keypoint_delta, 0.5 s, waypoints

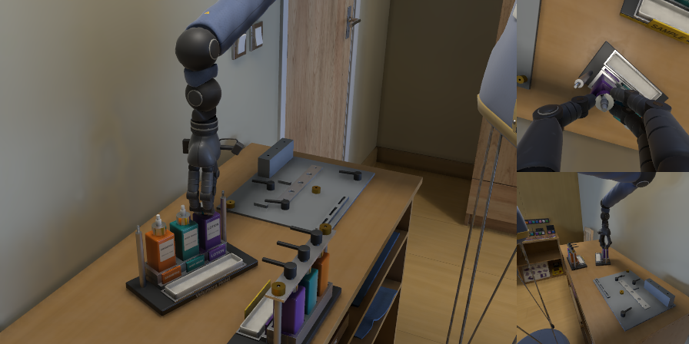R -115 680 1260, 0 100 0, -19 0 -98, 21, tips 0 -22 177, 15 21 178, -15 21 178. Base. Camera 841, 0 43 90, 100 -1 0

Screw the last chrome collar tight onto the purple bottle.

R500499500492501505508501495t500499500i500502500m500502500 B500500500
